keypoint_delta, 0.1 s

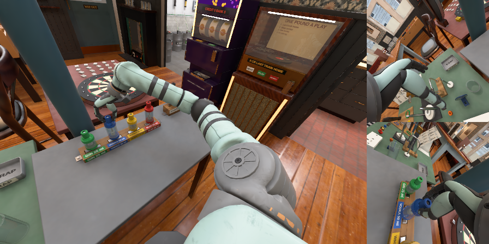R -255 377 402, 1 100 -6, -99 0 -17, 20, tips 12 21 104, 19 54 105, 3 53 105. L -482 233 28, 0 100 0, 79 0 -61, 81, tips 13 10 103, 18 -89 104, 3 -90 105. Base. Head -52 37. Camera 516, 7 67 74, 99 -11 0

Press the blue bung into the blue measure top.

R500499500526500504476500495t501486500i499516500m500516500 L501500499499499501499499501
